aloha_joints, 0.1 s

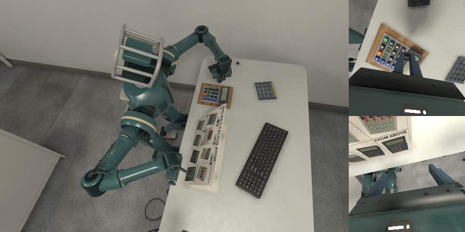R joints 25 113 -15 133 -67 85 -146, 277 -365 186, 0 0 -100, 0 -100 0, 110. L joints 86 59 -81 117 87 -107 -14, 392 281 117, -5 20 -98, 95 32 1, 15. Torso joints 265. Base. Camera 423 -514 1134, -22 41 -88, 96 26 -12
[1.503, 1.023, -1.420, 2.040, 1.520, -1.864, -0.245, 0.14, 0.444, 1.968, -0.255, 2.319, -1.162, 1.482, -2.549, 1.00, 0.265, 0.000, 0.000, 0.000]

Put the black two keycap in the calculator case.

[1.439, 1.035, -1.446, 2.240, 1.468, -1.815, -0.278, 0.11, 0.443, 1.968, -0.253, 2.319, -1.163, 1.483, -2.548, 1.00, 0.265, 0.000, 0.000, 0.000]
